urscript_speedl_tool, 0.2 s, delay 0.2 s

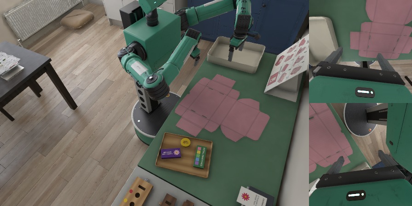R 118 860 1043, -6 95 32, -64 -28 71, 110. L 394 843 1024, 0 100 0, -68 0 -73, 110. Base. Camera 1135, -8 77 63, 99 11 0

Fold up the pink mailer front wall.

speedl(in_tool([0.045, -0.110, 0.105, 0.31, 0.26, -0.27]), a=5) # right
rq_move(0) # right
speedl(in_tool([0.000, 0.000, 0.000, 0.00, 0.00, 0.00]), a=5) # left
rq_move(0) # left
set_base([0.000, 0.000, 0.00])
